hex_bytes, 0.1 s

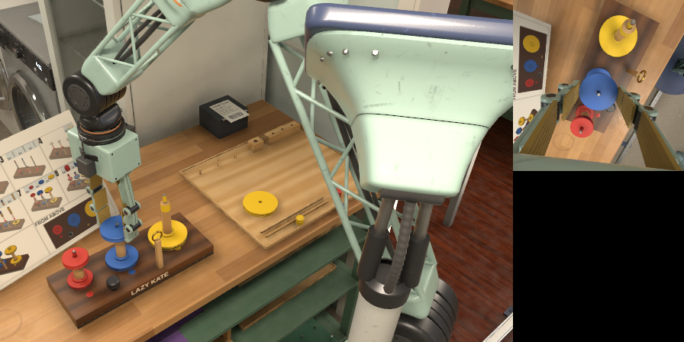R -276 852 889, 0 100 0, 82 0 -58, 74. Base. Camera 1012, 2 62 79, 100 -4 0

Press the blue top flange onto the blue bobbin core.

8007FF811800800800A27800800800
